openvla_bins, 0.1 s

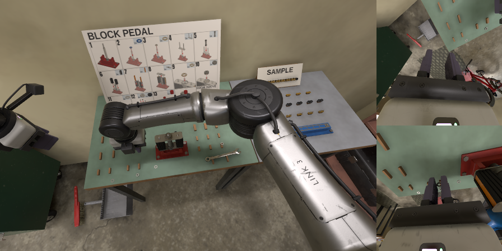R -182 74 573, 0 50 87, 99 -12 7, 11. L -387 36 447, 9 36 93, 85 46 -26, 31. Base. Head -8 60. Camera 608, 0 -50 -87

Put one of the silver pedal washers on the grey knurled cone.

134 122 118 128 128 128 24 128 128 128 128 128 128 83 128 128 128 128 128
